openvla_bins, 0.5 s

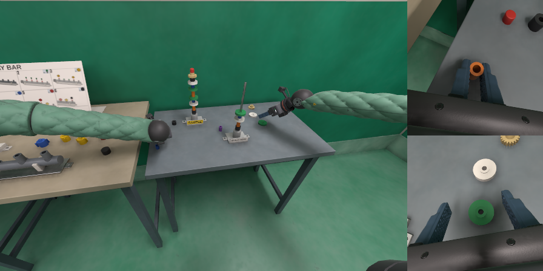R 349 -124 885, -43 18 88, 79 -39 47, 76. L -228 10 804, -26 12 96, 93 -23 28, 16. Camera 545, 0 -77 -64

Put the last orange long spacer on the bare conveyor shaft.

128 128 128 128 128 128 176 143 108 112 128 129 129 16
